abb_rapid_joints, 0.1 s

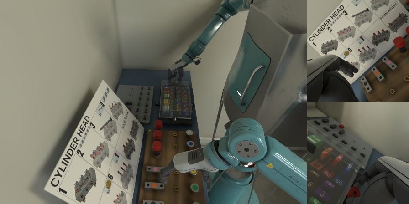R joints 1 78 -50 113 4 -24 85, 326 -360 39, 0 17 -98, 100 0 0, 11, tips 15 29 125, 15 64 126, 7 45 65. L joints -20 28 1 144 16 -83 22, 306 274 147, -3 0 -100, -100 0 3, 96, tips 15 12 123, 21 -106 124, 4 -106 125. Torso joints 415. Base. Camera 374 547 647, 6 -76 -64, -100 -8 0
T_ROB_R: MoveAbsJ [1.2,78.1,-49.7,112.8,3.5,-24.0,85.2], vmax, fine, tool0;
T_ROB_R: g_MoveTo 11.0;
T_ROB_R: Set_thumb [14.6,28.7,124.6];
T_ROB_R: Set_index [14.9,64.4,125.8];
T_ROB_R: Set_middle [6.6,44.9,64.9];
T_ROB_L: MoveAbsJ [-19.9,28.3,1.4,144.0,15.7,-82.8,21.9], vmax, fine, tool0;
T_ROB_L: g_MoveTo 96.0;
T_ROB_L: Set_thumb [15.1,12.0,123.1];
T_ROB_L: Set_index [21.2,-105.7,124.2];
T_ROB_L: Set_middle [4.1,-106.2,125.3];
Set_torso [414.5];
Set_base [0.0,0.0,0.0];

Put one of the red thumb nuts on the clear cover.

T_ROB_R: MoveAbsJ [1.0,77.6,-49.7,112.2,3.2,-23.8,85.1], vmax, fine, tool0;
T_ROB_R: g_MoveTo 0.0;
T_ROB_R: Set_thumb [15.6,35.1,123.4];
T_ROB_R: Set_index [15.9,57.3,123.8];
T_ROB_R: Set_middle [6.6,45.0,65.2];
T_ROB_L: MoveAbsJ [-19.8,28.3,1.4,143.9,15.7,-82.8,21.9], vmax, fine, tool0;
